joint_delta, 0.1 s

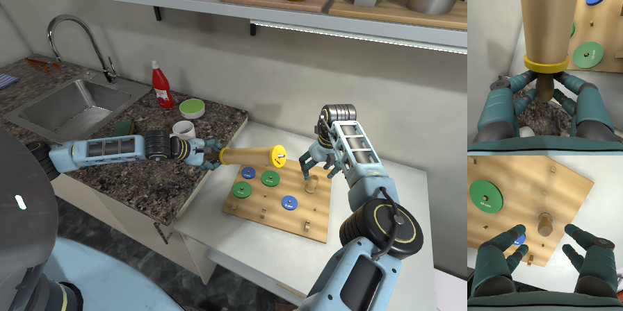R joints 83 31 -79 52 -99 91 -93, 617 -270 112, 0 0 -100, 40 -91 0, 57, tips 19 -37 131, 19 37 131, -19 37 131, -19 -36 131. L joints 65 48 -77 113 -133 46 -106, 557 52 135, 60 -49 -63, -78 -19 -59, 17, tips 18 16 131, 19 -16 131, -19 -20 131, -19 19 131. Torso joints 729. Base. Camera 92 -195 705, 63 26 -74, 35 -94 -3

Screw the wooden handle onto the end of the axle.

R498501500502499498501498t500503500i500497500m500497500r500503500 L499503502501504495501485t500470483i500542470m500547465r501455467
